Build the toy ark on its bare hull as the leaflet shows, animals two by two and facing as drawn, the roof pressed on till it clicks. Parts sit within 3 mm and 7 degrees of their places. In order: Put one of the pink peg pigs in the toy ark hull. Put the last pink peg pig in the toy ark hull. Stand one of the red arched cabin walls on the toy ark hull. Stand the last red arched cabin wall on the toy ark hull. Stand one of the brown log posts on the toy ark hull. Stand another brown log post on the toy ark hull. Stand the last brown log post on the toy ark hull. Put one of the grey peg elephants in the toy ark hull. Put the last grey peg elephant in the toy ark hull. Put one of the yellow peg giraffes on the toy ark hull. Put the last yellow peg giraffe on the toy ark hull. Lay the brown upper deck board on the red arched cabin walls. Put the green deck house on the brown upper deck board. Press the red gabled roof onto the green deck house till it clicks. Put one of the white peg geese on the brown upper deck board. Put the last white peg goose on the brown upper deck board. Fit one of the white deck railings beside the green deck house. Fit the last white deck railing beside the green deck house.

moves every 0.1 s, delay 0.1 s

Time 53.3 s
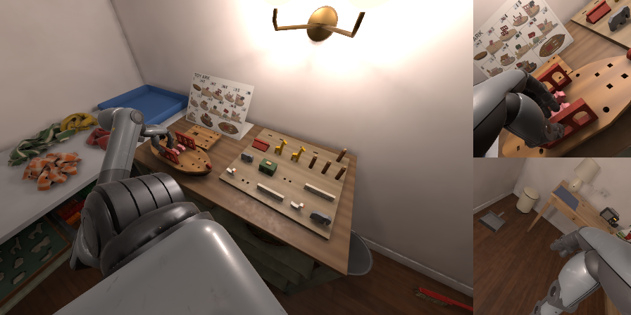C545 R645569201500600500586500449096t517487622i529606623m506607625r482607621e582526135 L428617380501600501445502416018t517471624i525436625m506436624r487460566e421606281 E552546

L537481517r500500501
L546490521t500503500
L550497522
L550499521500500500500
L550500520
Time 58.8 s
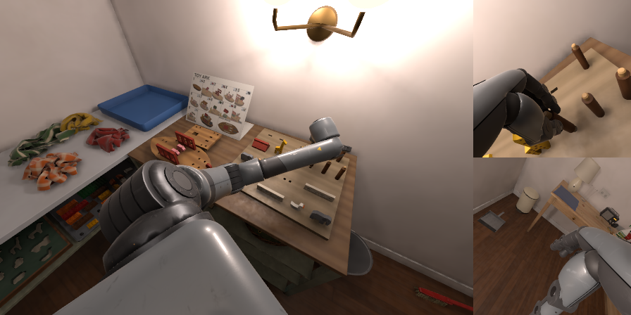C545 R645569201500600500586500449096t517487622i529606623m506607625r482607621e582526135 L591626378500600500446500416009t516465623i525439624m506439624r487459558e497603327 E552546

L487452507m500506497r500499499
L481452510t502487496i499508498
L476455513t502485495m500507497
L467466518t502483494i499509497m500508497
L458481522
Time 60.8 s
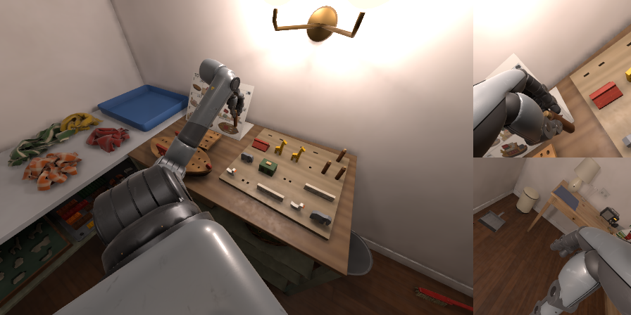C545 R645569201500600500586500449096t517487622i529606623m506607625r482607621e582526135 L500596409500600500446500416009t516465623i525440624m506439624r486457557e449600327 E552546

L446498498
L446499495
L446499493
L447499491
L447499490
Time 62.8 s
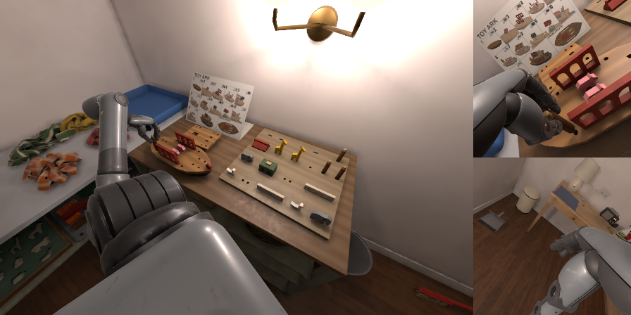C545 R645569201500600500586500449096t517487622i529606623m506607625r482607621e582526135 L411617390500600500446500416009t516465623i525440624m506439624r486457557e424605296 E552546

hold
hold
L499500499
L499502498501500500500
L498504498502501499500
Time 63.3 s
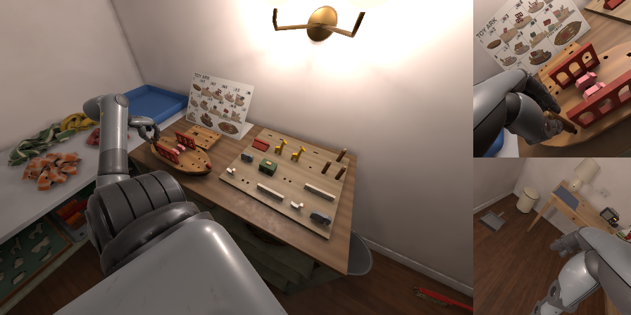C545 R645569201500600500586500449096t517487622i529606623m506607625r482607621e582526135 L411617390500600500446500416009t517465623i525440625m506440624r486457557e424605296 E552546

L498504498503501499500
L499503499502500499500
L500504500
L500504500
L500504500
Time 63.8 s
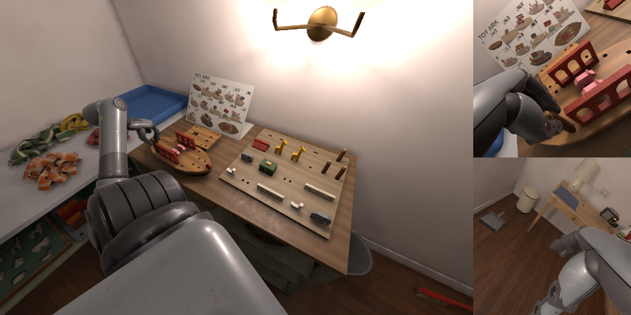C545 R645569201500600500586500449096t517487622i529606623m506607625r482607621e582526135 L410619390501600503446504416009t517465623i525440625m506440624r486457557e425606294 E552546

L500504500
L500504500
L500503500
L500503500
L500503500
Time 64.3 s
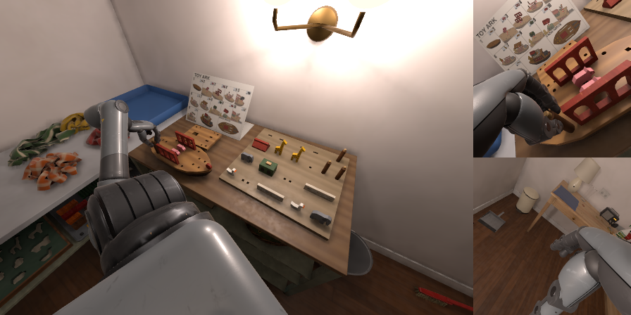C545 R645569201500600500586500449096t517487622i529606623m506607625r482607621e582526135 L410621390501600503446504416009t517465623i525440625m506440624r486457557e425607294 E552546

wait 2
L500501500t501488496i499507497m500506497
Lt500496499i500502499m500502499
L500502500t500501500i500499500m500499500
Lt500501500i500499500m500499500
Lt500502500i500498500m500498500
L500500500t500502500i500498500m500498500
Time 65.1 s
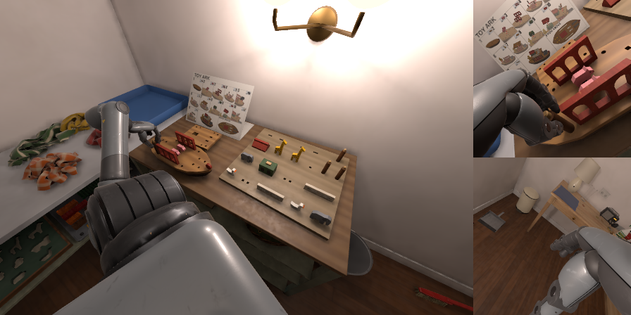C545 R645569201500600500586500449096t517487622i529606623m506607625r482607621e582526135 L410622390501600503446504416012t516467624i525438625m506438624r486457557e425607294 E552546

Lt500505500i500495500m500495500r500501502
Lr500501505
Lm500498500r500501505
L500499500r500501506
L500490500r500501505
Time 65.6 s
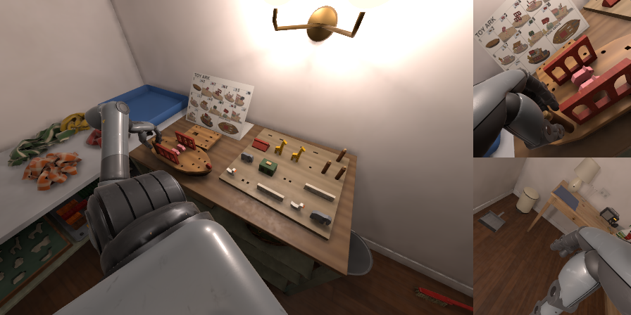C545 R645569201500600500586500449096t517487622i529606623m506607625r482607621e582526135 L410622390501600503446504416022t516472623i525433624m506433624r487459561e426607294 E552546

L500478500t501502500i500499500m500499500r500501504
L506467501t501505500i500496500m500496500
L514461501r500500501
L530472503t500503500
L546490505
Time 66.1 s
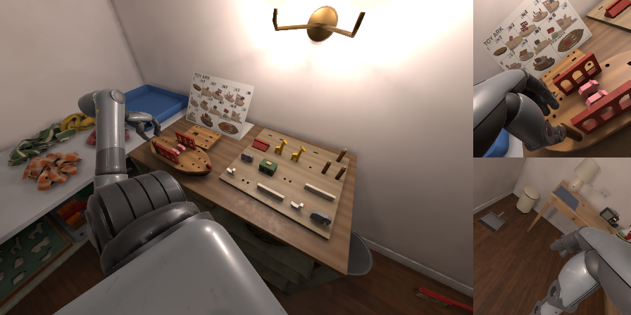C545 R645569201500600500586500449096t517487622i529606623m506607625r482607621e582526135 L415607390501600504446504416030t517477624i526430624m506430624r487460566e424604297 E552546

L554501505
L555503505
L555502504
L555502504
L555502503
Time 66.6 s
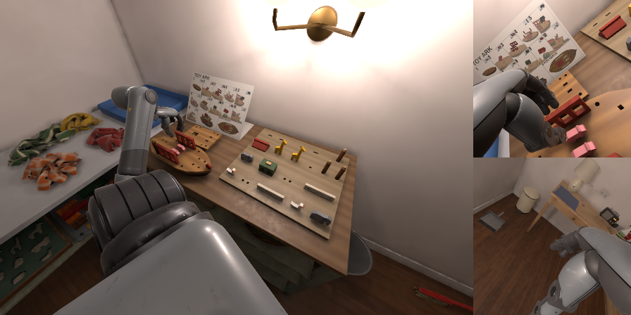C545 R645569201500600500586500449096t517487622i529606623m506607625r482607621e582526135 L444607393501600503446503416031t517477623i526429625m506429624r487460566e431610299 E552546

L556502503e517507509
L556502502499500500500e518507511
L555502501
L555502500
L555502499
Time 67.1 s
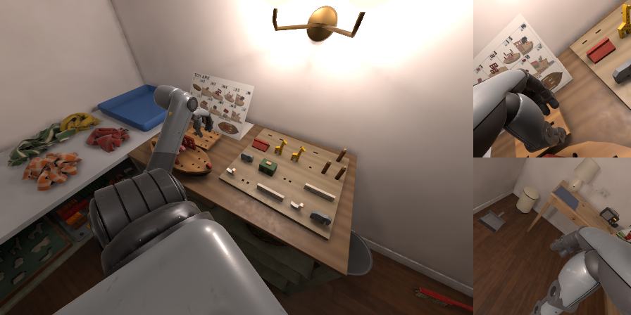C545 R645569201500600500586500449096t517487622i529606623m506607625r482607621e582526135 L475609394501600502446502416031t517477623i526429625m506429624r487460566e440613304 E552546

L555502498
L555502497500501500500
L555502496
L555502495
L555502494
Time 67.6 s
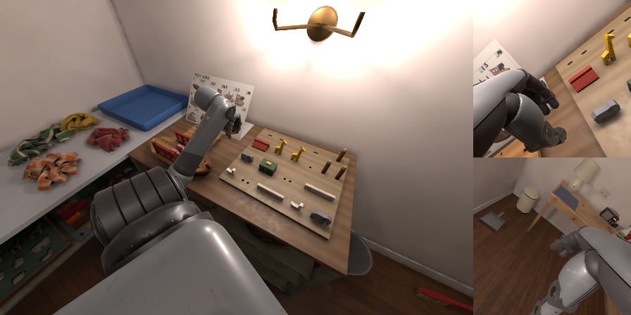C545 R645569201500600500586500449096t517487622i529606623m506607625r482607621e582526135 L505610392500600502446502416031t517477623i526429625m506429624r487460566e451614312 E552546

L554502493
L554502492
L555502491
L554502489499500500500
L554502488
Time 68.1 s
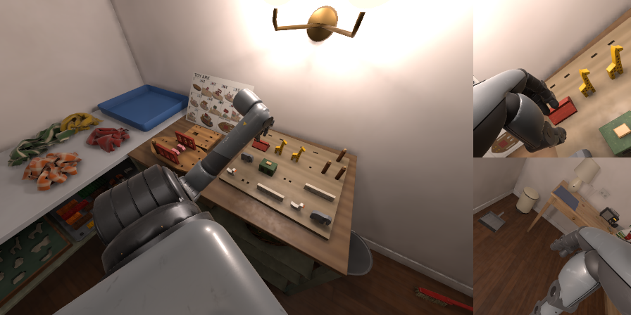C545 R645569201500600500586500449096t517487622i529606623m506607625r482607621e582526135 L536611388500600502446501416031t517477623i526429625m506429624r487460566e467613320 E552546

L554502488
L553502487
L553502485
L553502485
L553502485
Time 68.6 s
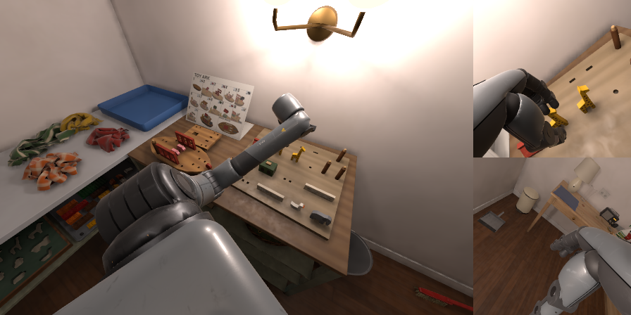C545 R645569201500600500586500449096t517487622i529606623m506607625r482607621e582526135 L565613381500600500446500416031t517477623i526429625m506429624r487460566e487610323 E552546

L553502484
L552505484500501500500
L551508484
L546511485
L539514487
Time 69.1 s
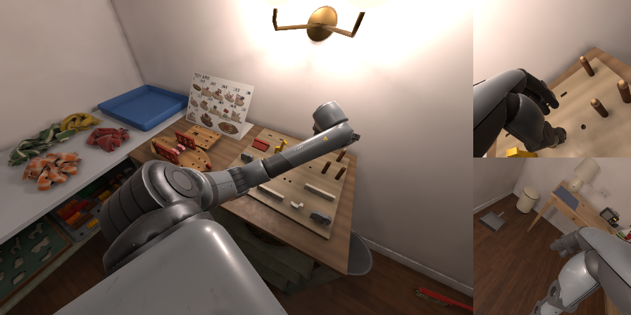C545 R645569201500600500586500449096t517487622i529606623m506607625r482607621e582526135 L592615373499600500446500416031t517477623i526429625m506429624r487460566e503605322 E552546

L527518491
L514519495
L505513498
hold
hold
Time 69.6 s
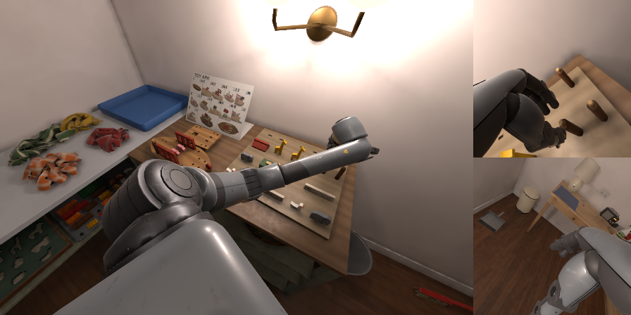C545 R645569201500600500586500449096t517487622i529606623m506607625r482607621e582526135 L605623369500600500446500416031t517477623i526429625m506429624r487460566e511603319 E552546

hold
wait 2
L500500501
hold
hold
L499506500
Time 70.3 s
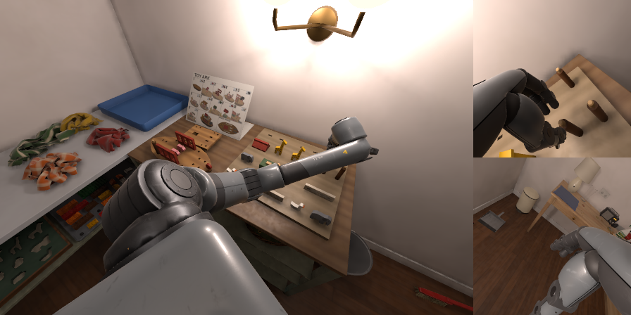C545 R645569201500600500586500449096t517487622i529606623m506607625r482607621e582526135 L605624369500600500446500416031t517477623i526429625m506429624r487460566e511603319 E552546

L499512500
L499517500499499500500
L499518501t500497500i500502500m500502500
L499516500t500491500i499508500m500508500
L500511500t500488500i499511500m500511500
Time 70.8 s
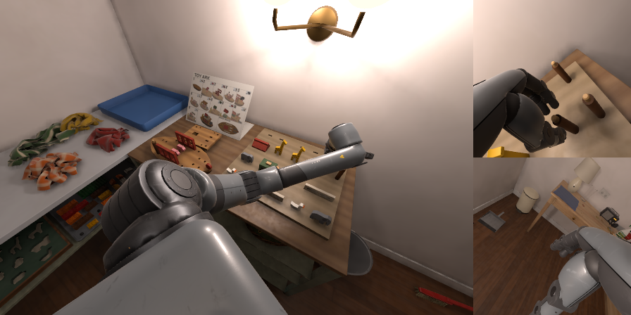C545 R645569201500600500586500449096t517487622i529606623m506607625r482607621e582526135 L604631370500600499447499415028t517476624i526430625m506431624r487460566e509605317 E552546

L500505500t500494500i499506500m500505500
Lt500495498i500502499m500502499
Lt501489496i500505498m500504498r500500497
Lt501488496m500505498
L500500500t501492498r500500497
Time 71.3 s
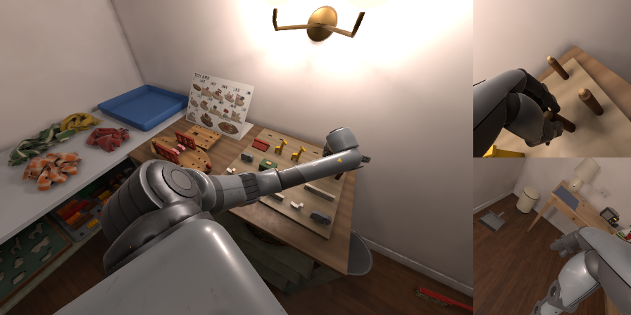C545 R645569201500600500586500449096t517487622i529606623m506607625r482607621e582526135 L604633370500600499447499415010t517465622i525438624m506439624r487460565e509605317 E552546

Lt501491498i500506499r500500497
Lm500505498r500500497
Lt501490497r500500497
Lt501489497i499507498m500506498r500500497
hold
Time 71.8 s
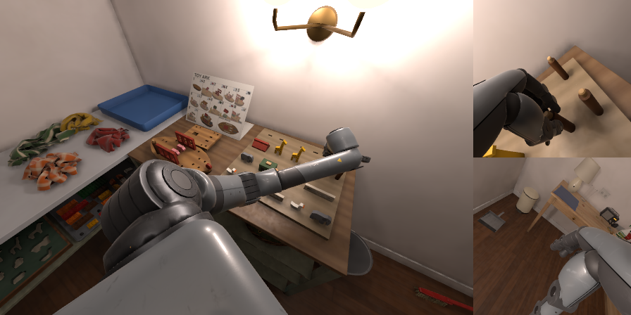C545 R645569201500600500586500449096t517487622i529606623m506607625r482607621e582526135 L604633370500600499447499415010t517465623i525439625m506439624r487460560e509605317 E552546

L500498500t502488496i499508497r500499498
L499491500
L498481500t502487496m500506498r500499499
L492471502r500499499e497495509
L484464505t502486496r500499499
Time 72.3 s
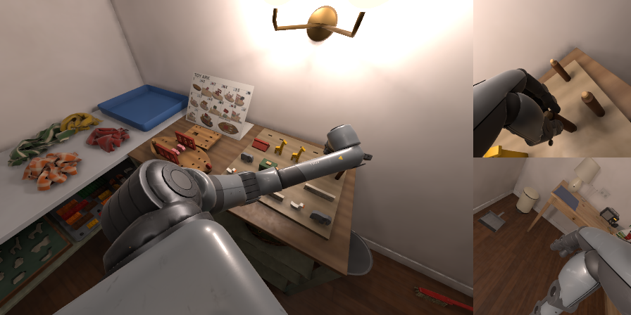C545 R645569201500600500586500449096t517487622i529606623m506607625r482607621e582526135 L604629369500600499447500415009t517465623i525439624m506440624r487459558e509605317 E552546

L476460507t502485495m500507497r500499499
L469459508i499509498
L465460509
L462463510i499509497
L457470511
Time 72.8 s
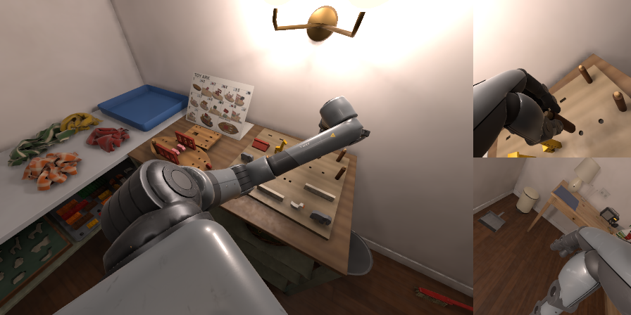C545 R645569201500600500586500449096t517487622i529606623m506607625r482607621e582526135 L588606374501600500447500415009t517465623i525439625m506440624r486457556e502603324 E552546

L453478513
L449489514
L447496514
L446498514
L447498514
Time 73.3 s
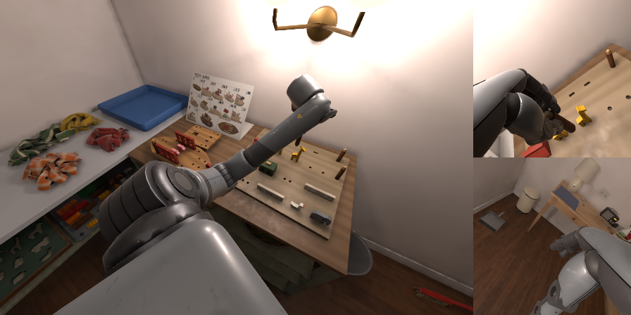C545 R645569201500600500586500449096t517487622i529606623m506607625r482607621e582526135 L561597380500600500446500416009t517465623i525439624m506440624r486457556e486607326 E552546

L447499514
L447499513
L447498513500500500500
L447498514
L447499514
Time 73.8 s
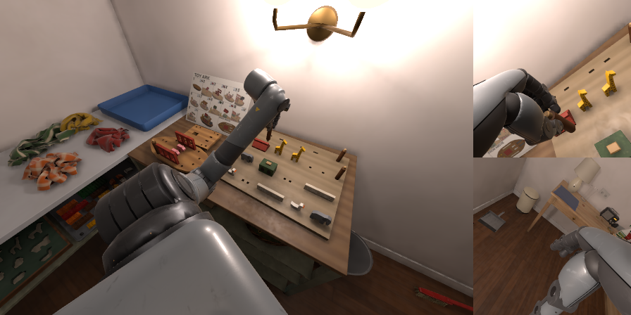C545 R645569201500600500586500449096t517487622i529606623m506607625r482607621e582526135 L532596387501600500446501416009t517465623i525439624m506440624r486457556e470611323 E552546

L447499513
L448498513
L448498514
L447499514
L447499513
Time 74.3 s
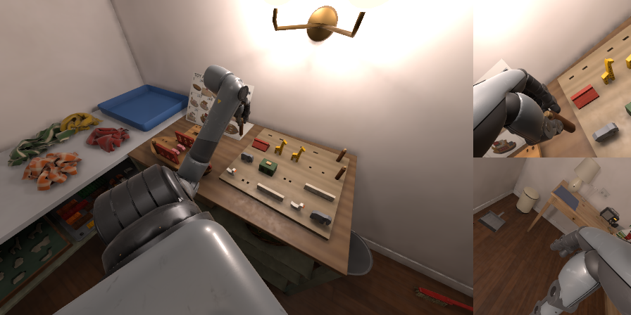C545 R645569201500600500586500449096t517487622i529606623m506607625r482607621e582526135 L503596395501600500446500416009t517465623i525439624m506440624r486457556e457611320 E552546

L447498513
L447498513
L448499513
L447499513
L447499513
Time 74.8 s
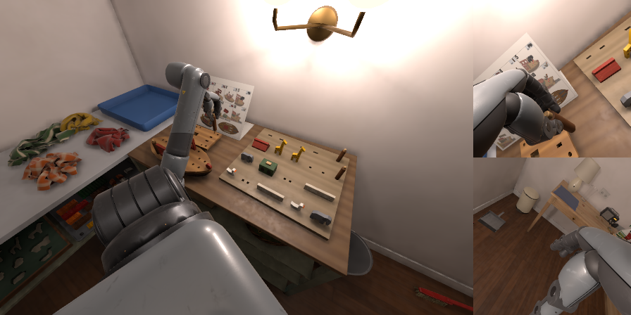C545 R645569201500600500586500449096t517487622i529606623m506607625r482607621e582526135 L473595402500600500446500416009t517465623i525439624m506440624r486457556e448607319 E552546

L448499513501500501500
L448499513
L447499513
L447500513
L449504512
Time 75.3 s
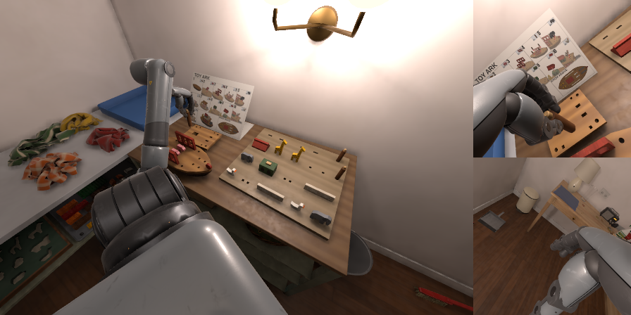C545 R645569201500600500586500449096t517487622i529606623m506607625r482607621e582526135 L444594410500600501445501416009t517465623i525439624m506440624r486457556e439599322 E552546

L455516510
L464529509
L480537505
L495540501
L501534499
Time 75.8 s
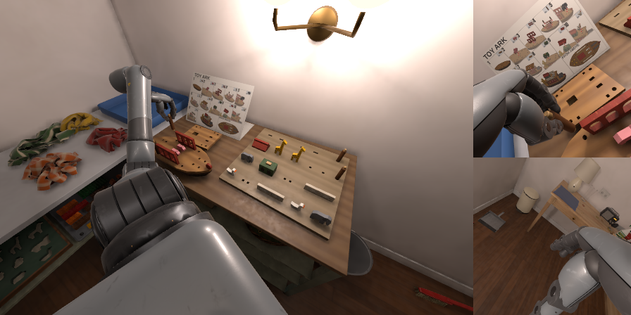C545 R645569201500600500586500449096t517487622i529606623m506607625r482607621e582526134 L425607414500600501445501416009t517465623i525439624m506440624r486457556e436599319 E552546

L501524499
L501512500
L500504500
hold
hold
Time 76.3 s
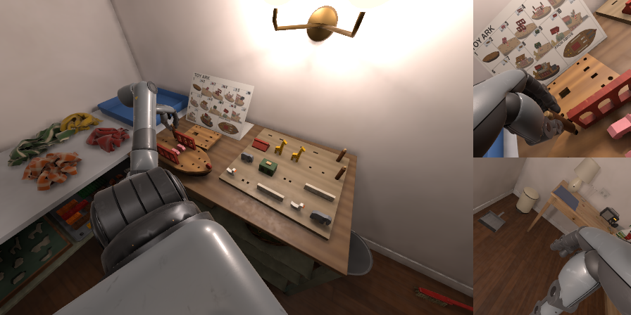C545 R645569201500600500586500449096t517487622i529606623m506607625r482607621e582526135 L426616414500600501446501416009t517465623i525439624m506440624r486457556e437602317 E552546

hold
L500501499
L499503499501500499500
L498504499m500508496
L498504499501500499500
L499504499
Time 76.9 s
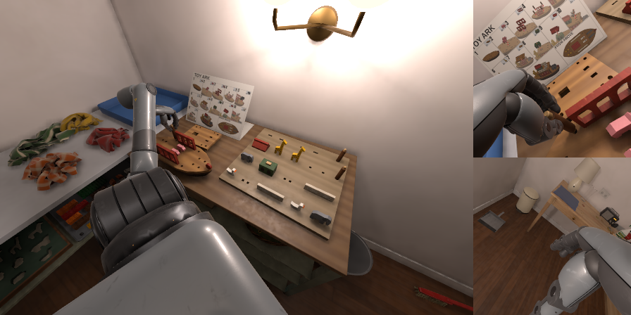C545 R645569201500600500586500449096t517487622i529606623m506607625r482607621e582526135 L425618414501600502446502416009t517465623i525439624m506440624r486457556e437603316 E552546

L500504500
L500503500
L500504500
L500504500
L500504500
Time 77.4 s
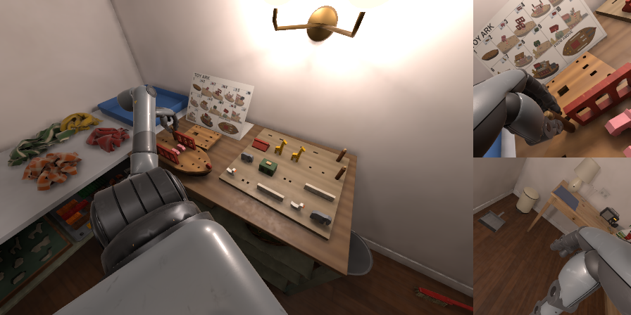C545 R645569201500600500586500449096t517487622i529606623m506607625r482607621e582526135 L425620414501600502446503416009t517465623i525439624m506440624r486457556e437603316 E552546

L500504500
L500503500
hold
L500501500
hold
hold
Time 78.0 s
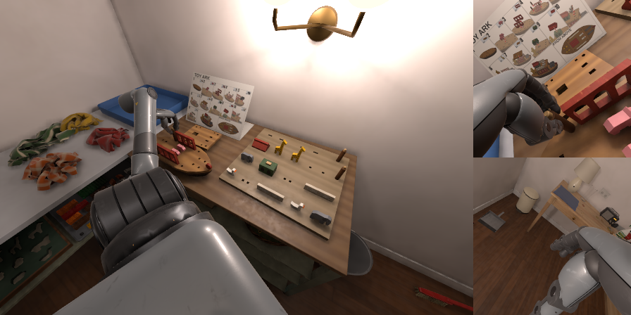C545 R645569201500600500586500449096t517487622i529606623m506607625r482607621e582526135 L425621414501600502446503416009t517465623i525439624m506440624r486457556e437604316 E552546

L500501500t501492498i500504499m500504499
L500502500t500499500i500501500m500501500
Lt500501500i500499500m500499500
Lt500501500i500498500m500498500
Lt500502500i500498500m500498500
Lt500502500i500497500m500497500
Lt500503500i500497500m500497500
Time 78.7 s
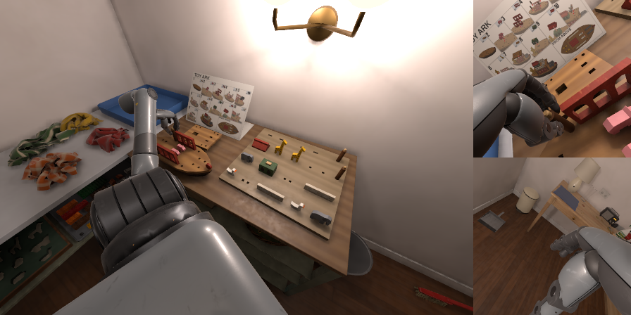C545 R645569201500600500586500449096t517487622i529606623m506607625r482607621e582526134 L425622414501600502446503416015t517468624i525436625m506437624r486457556e437604315 E552546

Lt500503500r500501503
L500499500t500503500m500498500r500502506
L500490500r500502507
L501478500t500502500i500499500r500501506
L506467501t500505500i500496500m500495501r500500504
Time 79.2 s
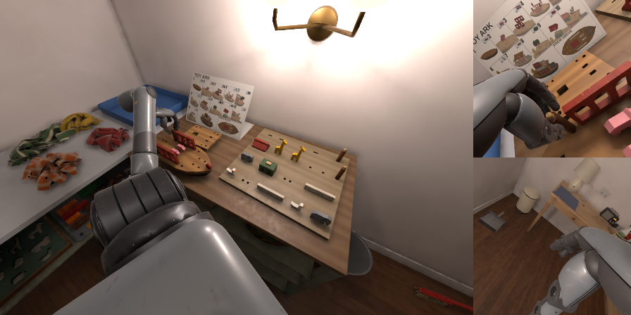C545 R645569201500600500586500449096t517487622i529606623m506607625r482607621e582526134 L425619414501600502446503416021t517472624i525434625m506434624r487460563e437603316 E552546

L513462502
L529473503i500497500r500500502
L545490504
L553500506
L554502506
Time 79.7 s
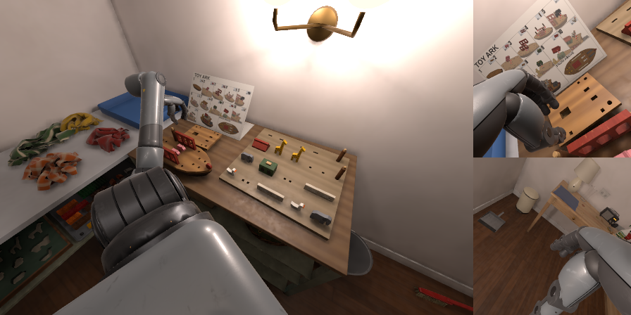C545 R645569201500600500586500449096t517487622i529606623m506607625r482607621e582526135 L443606415501600502446502416030t517477624i526430625m506430625r487460567e441603320 E552546

L554502505
L554502503
L554502502
L555503502500500500500
L555502501
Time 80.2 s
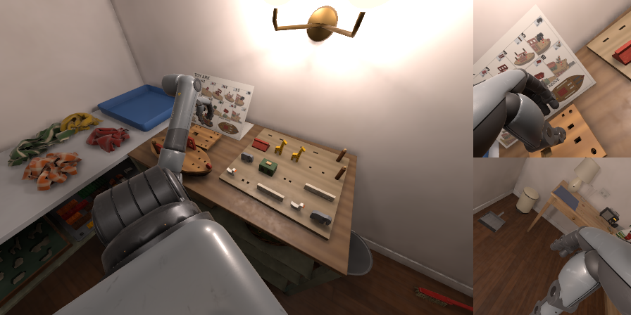C545 R645569201500600500586500449096t517487622i529606623m506607625r482607621e582526135 L473608417501600502446502416030t517477624i526430625m506430625r487460567e451606322 E552546

L554502500e524505505
L554502498
L554502496
L554502495
L553502493
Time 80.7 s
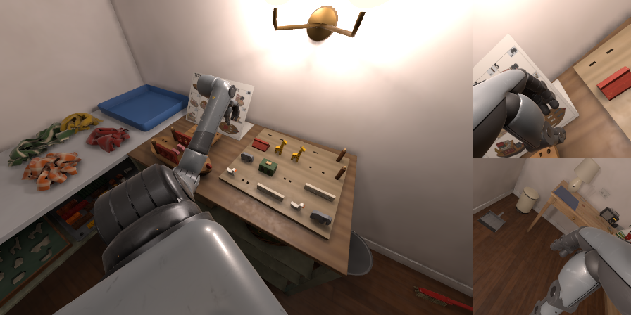C545 R645569201500600500586500449096t517487622i529606623m506607625r482607621e582526135 L500609416501600502446502416030t517477624i526430625m506430625r487460567e461608324 E552546

L553503491
L553503489500500500500
L553502487
L552502486
L551502484
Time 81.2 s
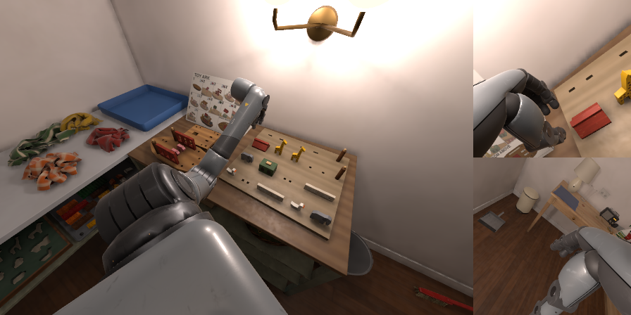C545 R645569201500600500586500449096t517487622i529606623m506607625r482607621e582526135 L533611410500600502447502416030t517477624i526430625m506430625r487460567e477609325 E552546

L551502481
L550502480
L549502478499500500500
L549502476
L548502475
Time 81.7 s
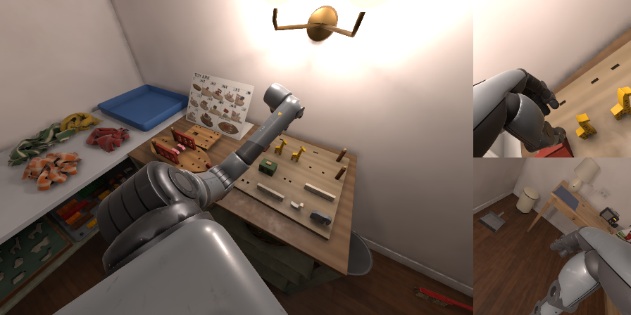C545 R645569201500600500586500449096t517487622i529606623m506607625r482607621e582526135 L560612399500600501447501415030t517477624i526430625m506430625r487460567e491608324 E552546

L547502474
L546502473
L546503471500501500500
L545503470
L544504470500500500500
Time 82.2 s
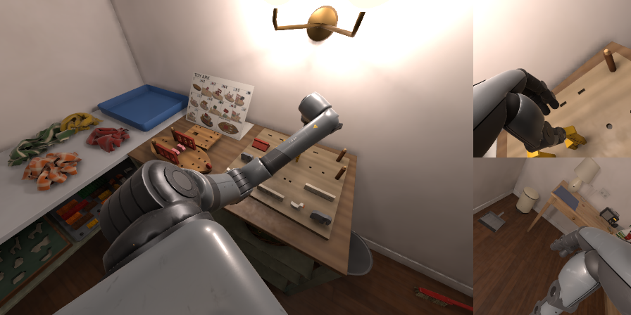C545 R645569201500600500586500449096t517487622i529606623m506607625r482607621e582526135 L586613383500600500446500416030t517477624i526430625m506430625r487460567e506606319 E552546

L544505470
L544506469e519489496
L543507468e515487501
L538510471e514487501
L532512475e513489500
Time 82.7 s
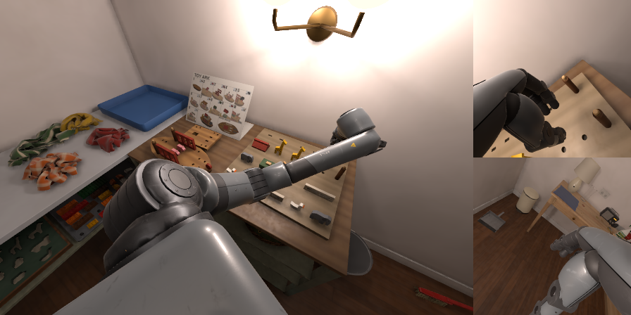C545 R645569201500600500586500449096t517487622i529606623m506607625r482607621e582526135 L608617368500600501447500416030t517477624i526430625m506430625r487460567e515601317 E552546

L523514483e508492501
L514515490e504497500
L506511495
hold
hold
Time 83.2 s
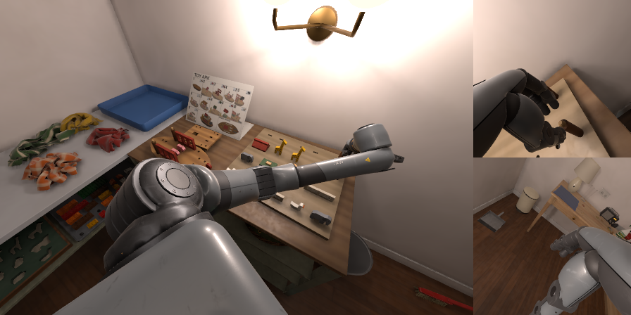C545 R645569201500600500586500449096t517487622i529606623m506607625r482607621e582526135 L617624361500600500447500416030t517477624i526430625m506430625r487460567e519597317 E552546

hold
L499506501
L499512501
L499517500499500500500
L499518499t500496500i500503500m500504500
